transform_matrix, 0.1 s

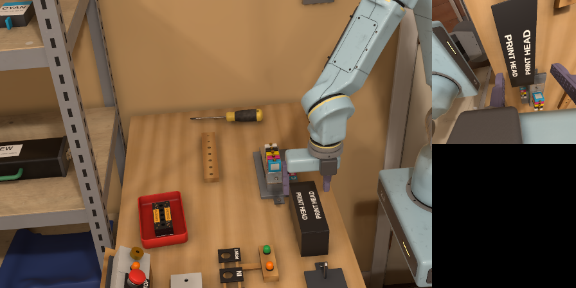R 370 105 972, 0 0 -100, 100 -1 0, 72. Base. Camera 592 1047 1755, -1 -82 -57, -100 5 -7
matrix: 0.009 1.000 0.002 0.370 1.000 -0.009 -0.001 0.105 -0.001 0.002 -1.000 0.972; gripper: 0.072
base: 0.000 0.000 0.000

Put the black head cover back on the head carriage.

matrix: 0.011 1.000 0.001 0.367 1.000 -0.011 0.002 0.114 0.002 0.001 -1.000 0.965
